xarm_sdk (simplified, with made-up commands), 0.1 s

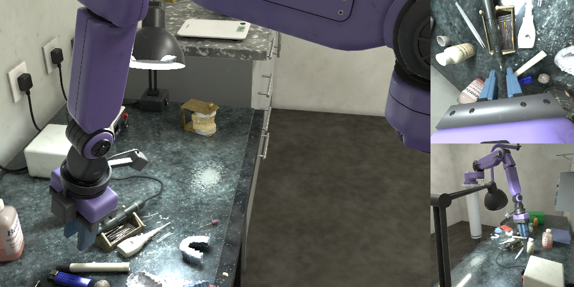R 585 136 51, 31 3 -95, -95 -9 -31, 22. Camera 7 426 583, 59 -62 -51, -72 -69 0
arm.set_servo_cartesian([585.3, 135.7, 51.3, -161.9, -0.1, -84.7])
arm.set_gripper_position(199)

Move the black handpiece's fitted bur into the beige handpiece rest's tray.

arm.set_servo_cartesian([586.3, 136.8, 50.2, -162.1, 0.0, -84.5])
